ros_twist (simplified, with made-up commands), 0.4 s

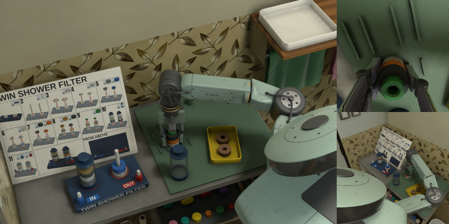R 711 -61 36, 0 0 -100, -63 -78 0, 42. Base. Camera -268 741 1443, 55 -44 -71, -66 -75 -3

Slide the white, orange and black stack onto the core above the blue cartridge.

twist: {linear: {x: -0.001, y: 0.001, z: 0.011}, angular: {x: 0.00, y: 0.00, z: 0.00}}
gripper: {position: 0.033}
cmd_vel: {linear: {x: 0.000, y: 0.000}, angular: {z: 0.000}}
